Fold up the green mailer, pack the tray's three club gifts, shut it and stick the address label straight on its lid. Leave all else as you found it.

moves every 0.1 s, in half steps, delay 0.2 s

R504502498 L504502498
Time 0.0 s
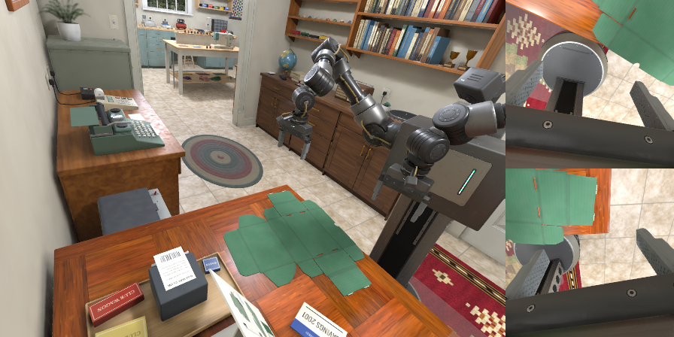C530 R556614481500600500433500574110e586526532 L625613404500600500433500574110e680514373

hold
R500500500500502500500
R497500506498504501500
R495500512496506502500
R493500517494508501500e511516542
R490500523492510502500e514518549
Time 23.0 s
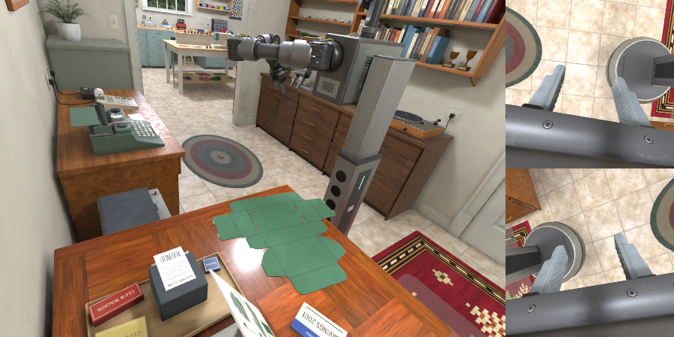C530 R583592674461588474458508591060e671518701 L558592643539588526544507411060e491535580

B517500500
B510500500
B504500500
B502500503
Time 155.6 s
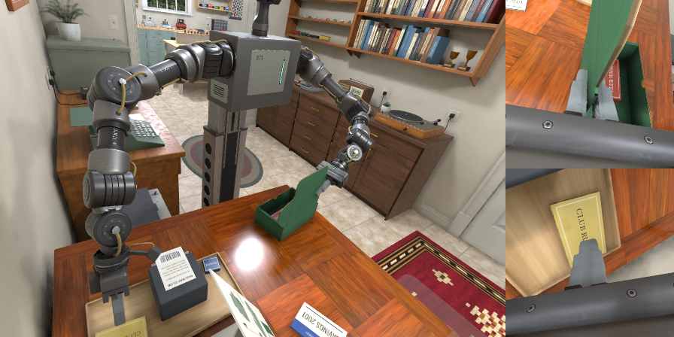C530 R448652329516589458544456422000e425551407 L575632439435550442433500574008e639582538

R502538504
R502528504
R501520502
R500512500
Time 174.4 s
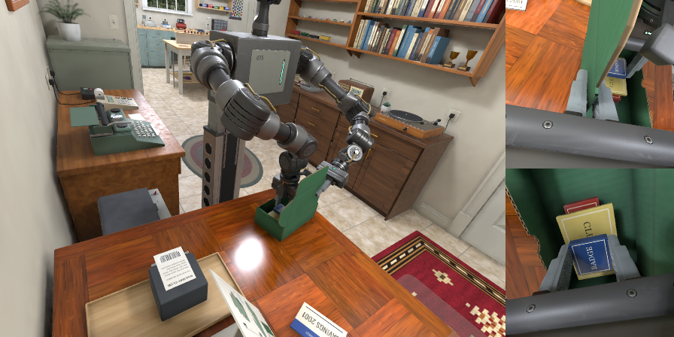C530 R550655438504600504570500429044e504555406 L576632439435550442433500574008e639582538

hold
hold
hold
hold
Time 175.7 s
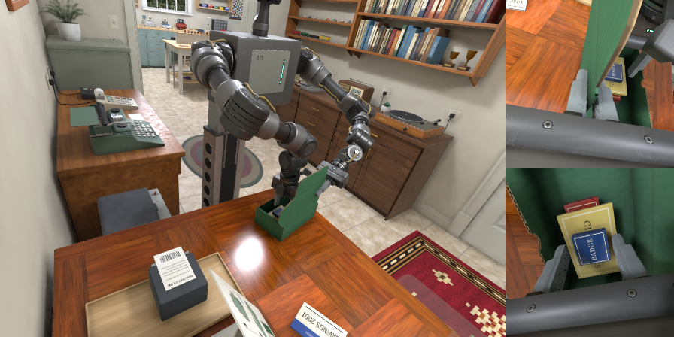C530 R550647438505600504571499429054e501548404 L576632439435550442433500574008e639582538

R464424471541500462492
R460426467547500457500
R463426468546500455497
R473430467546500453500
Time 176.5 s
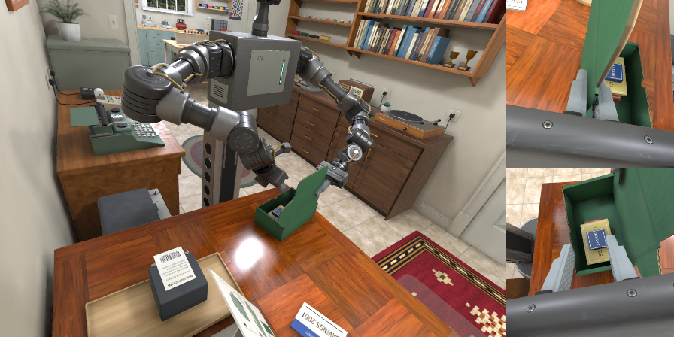C530 R539617426553567552570500429040e442548400 L575632439436550442433500574008e639582538

R529476444546500453500
R529476444546500453500
R525478448543500457500
R514488467529502473500
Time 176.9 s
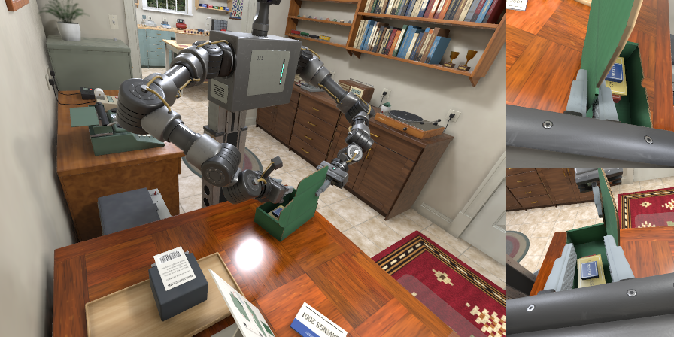C530 R544610415568526568571500429036e445560402 L576632439435550442433500574008e639582538

R505498488511502490500
hold
hold
hold
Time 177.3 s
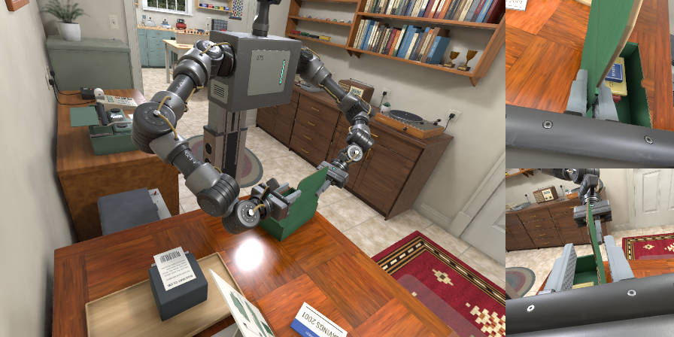C530 R547608409571504571571500429036e448568403 L576632439435550442433500575008e639582538

hold
hold
R500502500
hold
hold
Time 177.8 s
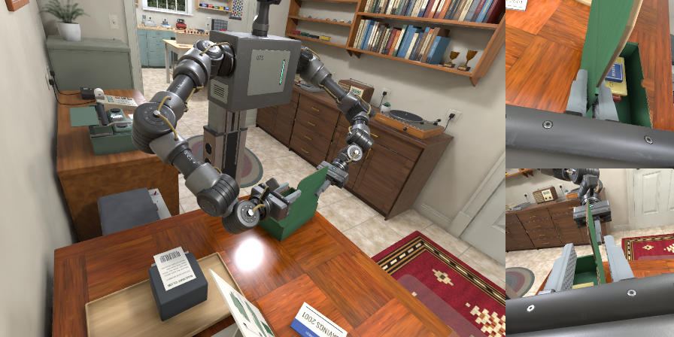C530 R547608409571504570570500429036e448568403 L576632439435550442433500574008e639582538

hold
L500502500
R500502500e505496502 Le497496499
Re510490502 Le493490499
Re513486502 Le490484498
Re514484504 Le490482498
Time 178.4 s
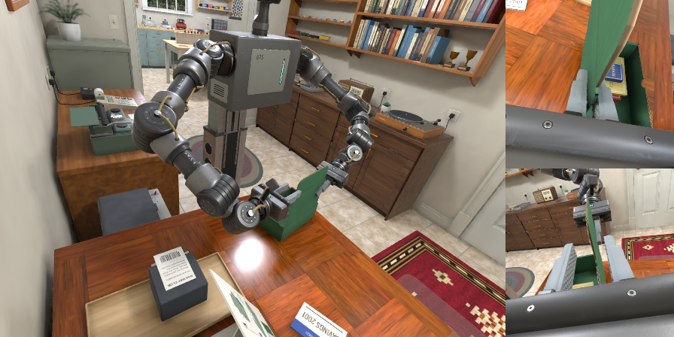C530 R547608409571504570570500429036e449568403 L576632439435550442433500575008e638581538

Re515482503 Le488482499
R501500502e516482505 Le488482499
Re514484504 Le489480497
Re512486505 Le492484497
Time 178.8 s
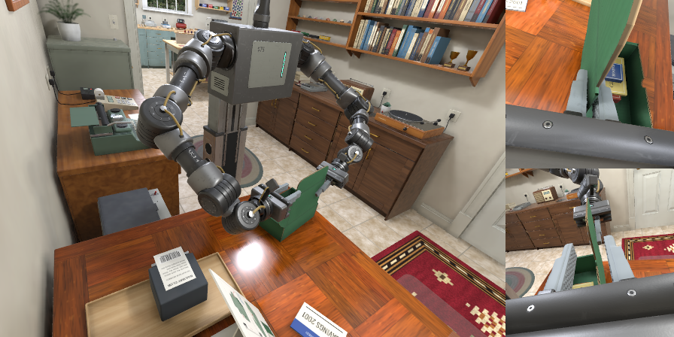C530 R547608409571504570571500429036e452564404 L576632439435549442433500575008e636577537

R500500500 L501500502
Re504496503 Le497494499
L500500500
hold
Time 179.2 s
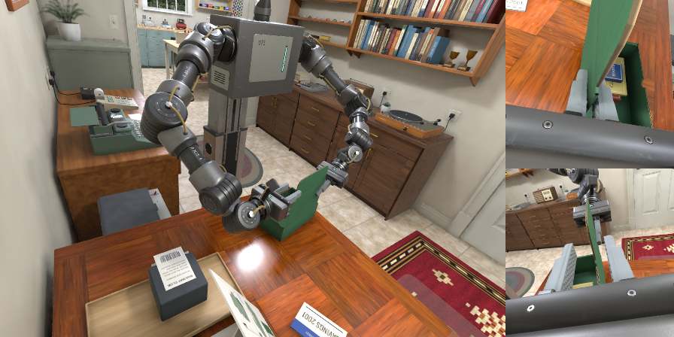C530 R547608409571504570570500429036e454562405 L576632439435549442433500575008e635575537

hold
hold
R515498515500500500492
R532498531500500500486
R538496539
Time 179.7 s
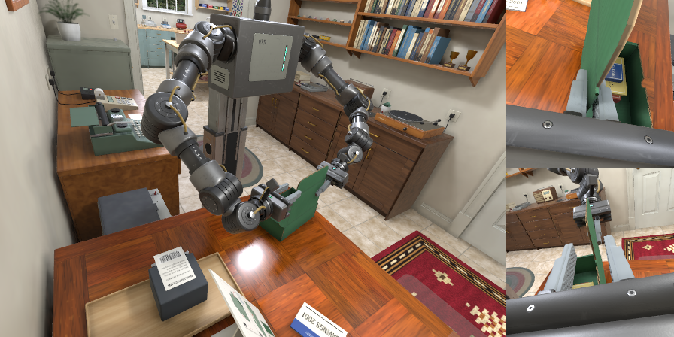C530 R547608409571504570570500429036e454562405 L576632439435550442433500575008e634575537

R536496533500500500475
R520498521
hold
R502500504
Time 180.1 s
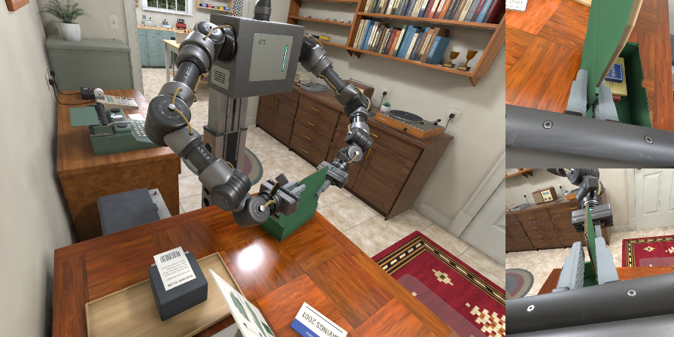C530 R554608416571504570571500429008e457564405 L576632439435550442433500575008e634575537

R502500504499500498500
R498500505489500488500
R494500510478500475500
R490504515465500464500
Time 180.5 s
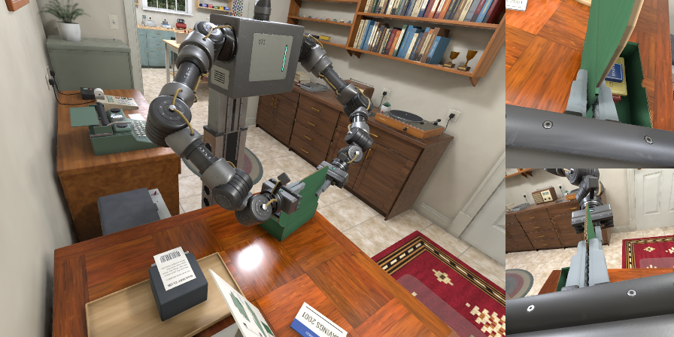C530 R555608417571504570570500429002e457564405 L576632439435550442433500574008e634575537

R488506515459500456500
R487510518454500452500
R487512518450500447500e490494498
R488516515447500447500
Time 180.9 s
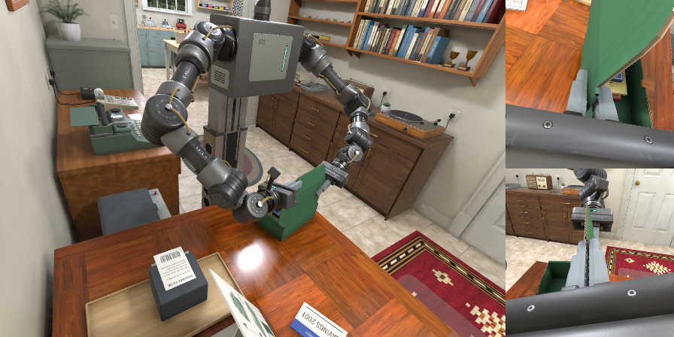C530 R552608419572503570567468433002e454563406 L576632439436550442433500574008e634575537

R490518515448500448500
R493520513448500448500
R494522510448502448500
R496524509450502447500
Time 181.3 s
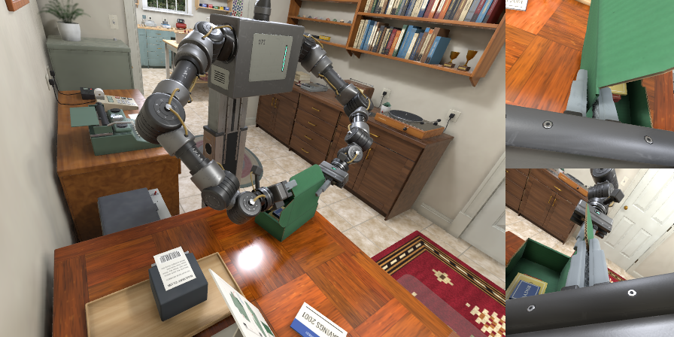C530 R549612422573502569543421456002e452563406 L576632439436550442433500575008e635575537

R498524505448502448500
R502524504448502448500
R504524503448502448500
R504524500450502447500
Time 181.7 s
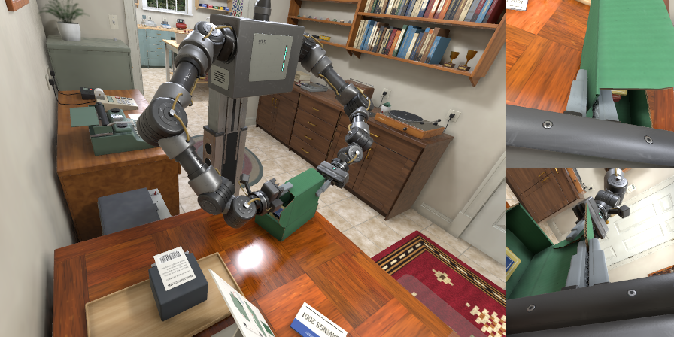C530 R548616424573500568514402485002e453565407 L576632439436550442433500574008e635574537

R508522498452502451500
R509520495454502452500
R509516495462502461500
R504502500490502489500
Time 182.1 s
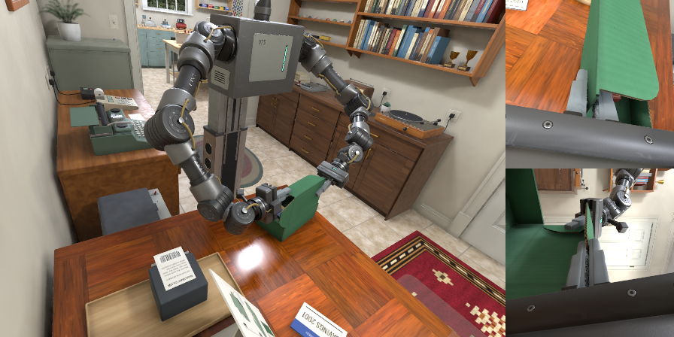C530 R548622423573499569475406525002e458571409 L576632439436550442433500574008e635574537

R500490504519502519500
R498480505538502539500
R498476505545502546500
R502474504548500549500
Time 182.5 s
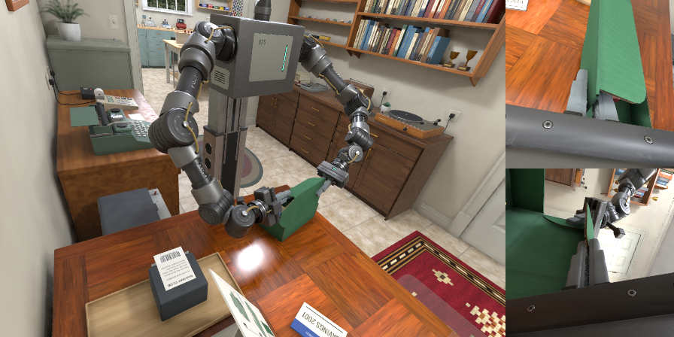C530 R548622423573499568475406525002e457570408 L576632439436550442433500574008e635575537

R503474501549500551500
R504474500548502549500
R505476497544502545516 L496500500
R505482497533500532500
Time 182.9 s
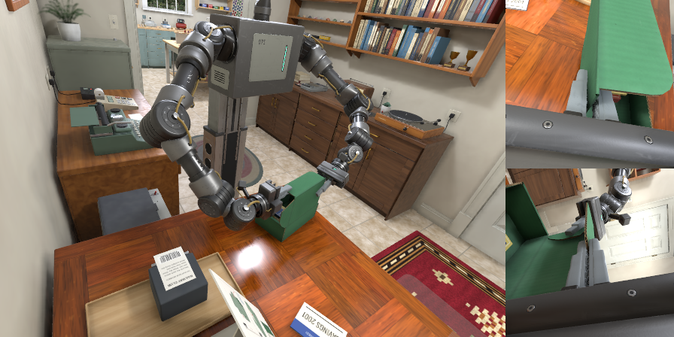C530 R548617424573501568511401490002e453565407 L576632439436550442433500574008e635575537

R501490493520500521513e498490496
R476494467513502516500e489488497
R456496437512504519493
R466498427519506531500
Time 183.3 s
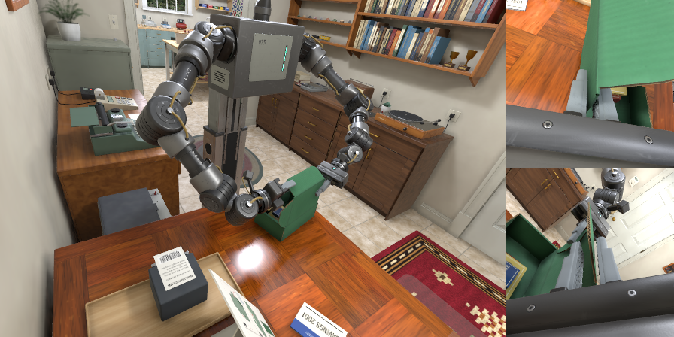C530 R548614422573502569531410469018e451563406 L576632439435550442433500574008e634575537

R493500431524508546497
R515500438526510554500
R519500442527514556494
R518504448527516556500
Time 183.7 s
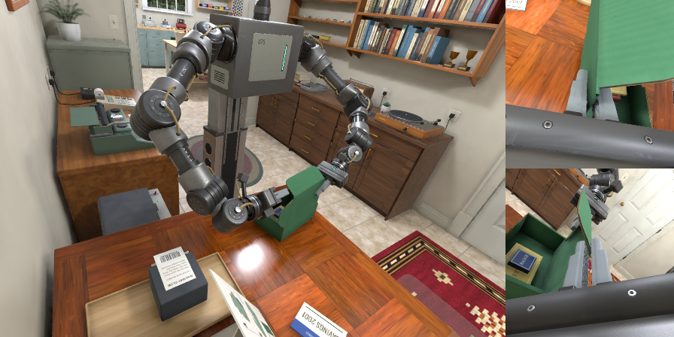C530 R543613408575511566551427455006e451558404 L575632439435550442433500574008e634575537

R513510452525518557500
R511530469523516556500
R507550492519512558500
R503568510515508558500
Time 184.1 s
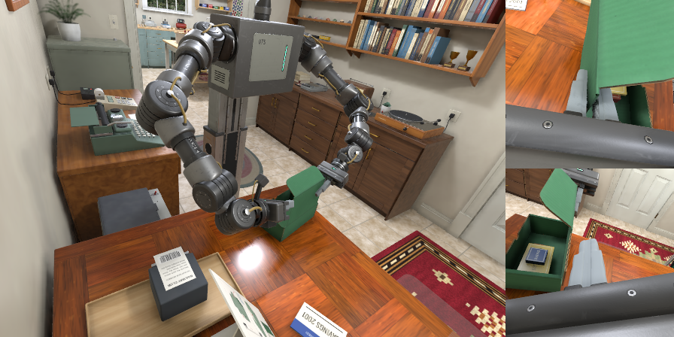C530 R546614398575526561566458438000e455554402 L576632439435550442433500575008e634575537

R498568517511506555500
R496546514507504535500
hold
hold
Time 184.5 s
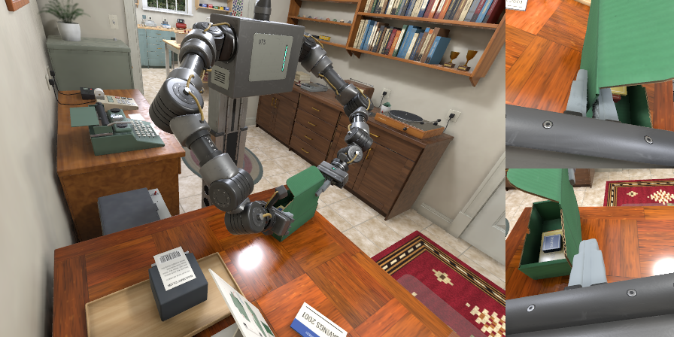C530 R546627398564547561571496429000e465551400 L576632439435550442433500574008e634575537

hold
hold
hold
hold
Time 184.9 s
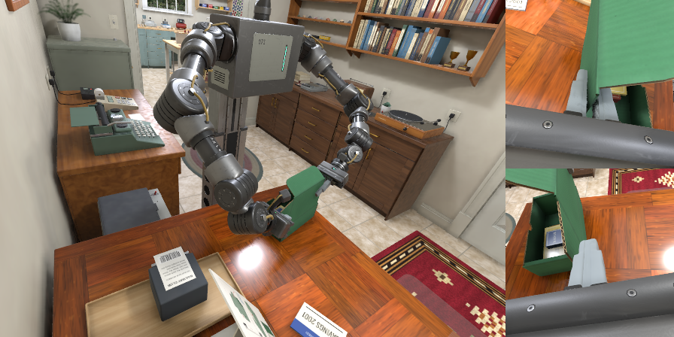C530 R546629399562550561570500429000e466551400 L576632439435550442433500574008e634575537

R500498500
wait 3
R484500517
R468502533500498500500
R462502540
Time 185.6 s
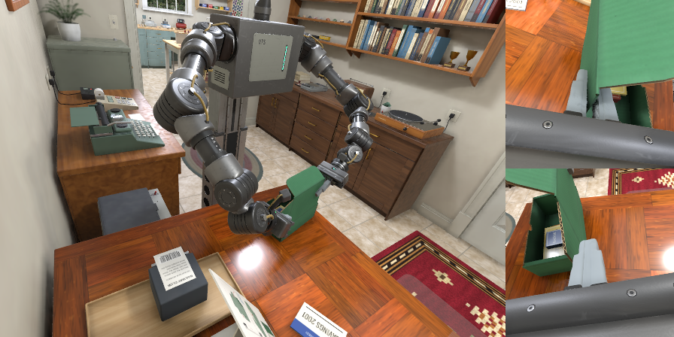C530 R545629400562550561570500429000e464551400 L576632439435550442433500575008e634575537

R469500539
R479500542
R489500549e471492502
R502500551
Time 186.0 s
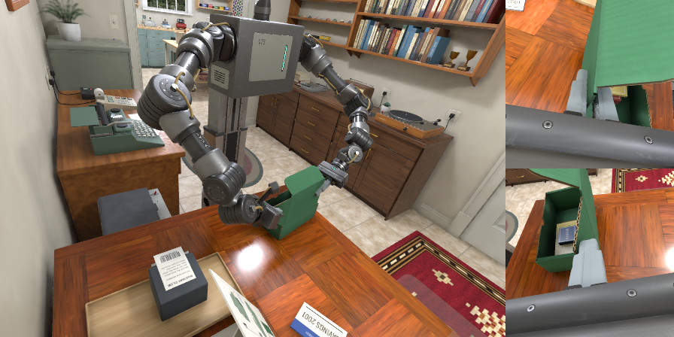C530 R539629407561550561571500429000e457550401 L575632439434550443434500575009e634574537

R511498551
R519498544
R518500534499500498500 L500500500498496496500
R505508527487500489500 L492502506487496489500
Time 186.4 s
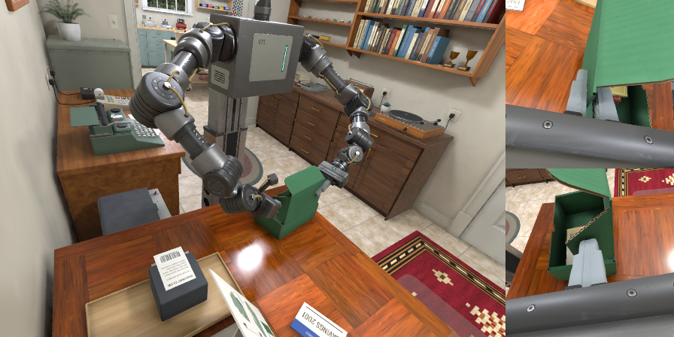C530 R540629418561550561571500429000e452550401 L575632439435550443434500575009e634574537

R489516522475500475500 L484504513476498476500
R477524521468500465500 L476508519468500465500
R477530521463500461500 L474512523463500461500
R482534517461500460500 L473516521460500458500
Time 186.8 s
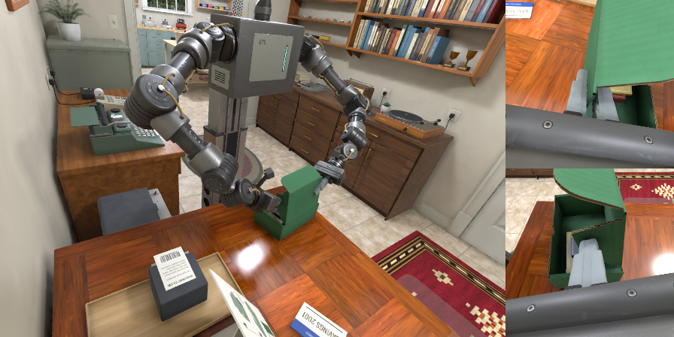C530 R539632423569549554569478431000e445553403 L573632442443550435435522573009e635577543

R484536513461500460500 L474520520461500460500
R489536510461500460500 L476524519461500460500e477542534
R490534507463500463500 L478524518463500461500
R493528504467500468500e497540520 L482524517468502465500
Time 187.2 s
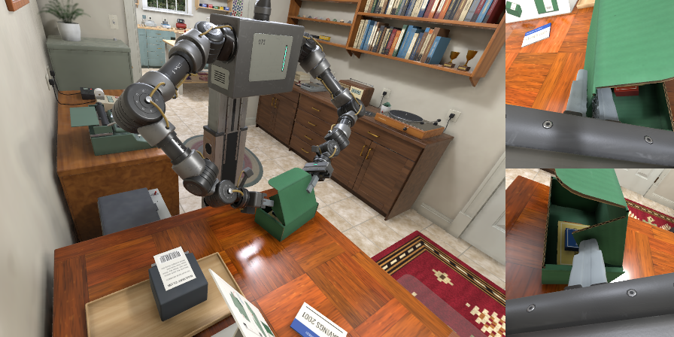C530 R536638426580542542559445441000e439558407 L569635445456544422445555562008e633584550

R491520500474502473510e498534517 L484522513474502473500
R467498493490506489508 L490516507484500483500
R441474491505510509520
R443458516519520528500
